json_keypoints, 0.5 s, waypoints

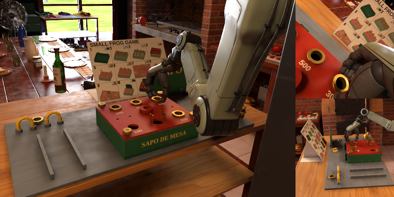R 644 -20 114, 0 0 -100, 92 40 0, 45, tips 19 24 149, 31 88 150, 8 88 150, -13 49 77. Base. Camera -288 308 522, 88 -27 -39, -28 -96 3
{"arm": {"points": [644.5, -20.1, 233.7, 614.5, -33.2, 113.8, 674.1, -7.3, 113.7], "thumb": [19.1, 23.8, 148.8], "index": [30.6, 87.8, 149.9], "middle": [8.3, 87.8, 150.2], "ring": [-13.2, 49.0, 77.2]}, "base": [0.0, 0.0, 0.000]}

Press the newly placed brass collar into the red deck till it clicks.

{"arm": {"points": [642.2, -20.6, 243.9, 620.5, -30.0, 124.0, 663.4, -11.4, 123.9], "thumb": [19.3, 33.3, 148.8], "index": [30.7, 78.5, 149.9], "middle": [8.3, 76.7, 150.2], "ring": [-13.3, 48.5, 80.0]}}
